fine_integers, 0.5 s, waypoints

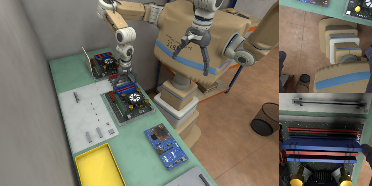R 342 -172 59, 0 0 -100, -97 26 0, 126, tips 0 -77 144, 0 65 146. L 279 153 352, 0 0 -100, 0 -100 0, 126, tips 0 75 146, 0 -74 147. Base. Camera 796 400 719, -50 -50 -71, -73 68 3
34178,-17205,5852,19160,-24886,-18,12607,0,-7748,14424,0,6519,14635,27870,15341,35228,-31401,11,20,12610,0,7456,14601,0,-7403,14656,0,0,0

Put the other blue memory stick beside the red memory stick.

34041,-17166,5493,19061,-24765,380,11195,0,-6522,14831,0,4344,14909,27885,15441,35212,-31405,16,6,12610,0,7456,14602,0,-7403,14656,4,2,4
